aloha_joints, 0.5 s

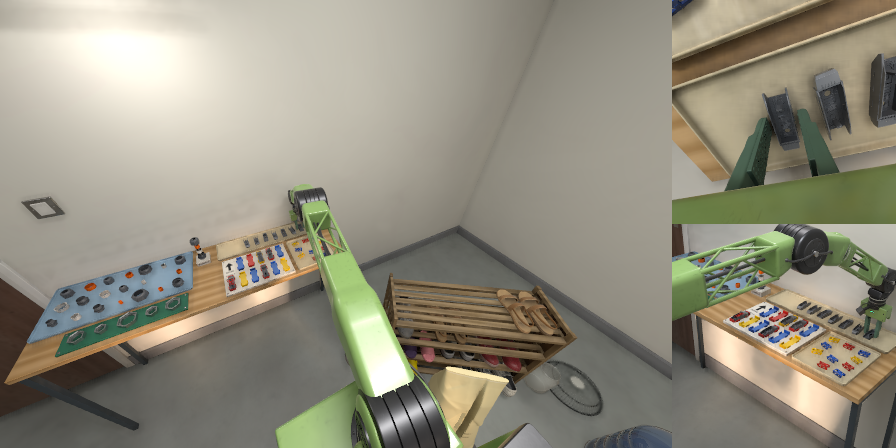R joints 8 80 40 0 59 -6, 1157 -159 9, 0 0 -100, 4 100 0, 35. Torso joints 816. Base. Camera 17 156 930, 71 -36 -61, -45 -89 0
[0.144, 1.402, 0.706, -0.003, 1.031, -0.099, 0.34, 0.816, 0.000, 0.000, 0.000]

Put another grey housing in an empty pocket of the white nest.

[0.144, 1.393, 0.709, -0.004, 1.035, -0.099, 0.20, 0.816, 0.000, 0.000, 0.000]
